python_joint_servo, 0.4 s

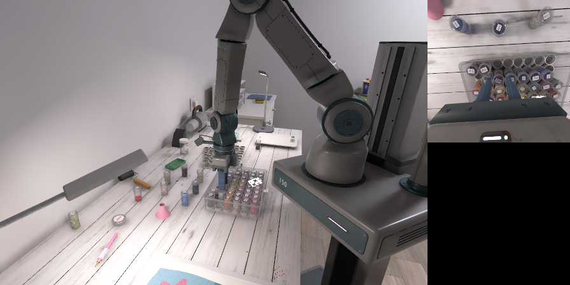R joints 36 35 -10 139 38 9 -44, 286 -234 818, -1 -1 -100, -63 -78 1, 31. Torso joints 542. Base. Camera 612 454 1276, -36 -85 -37, -92 39 0
arm.servo_j([0.632, 0.610, -0.181, 2.421, 0.664, 0.151, -0.764])
arm.gripper.move(0.031)
torso.move(0.542)
base.move(0.000, 0.000, 0.000)

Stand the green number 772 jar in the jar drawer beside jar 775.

arm.servo_j([0.454, 0.552, -0.331, 2.371, 0.612, 0.289, -0.654])
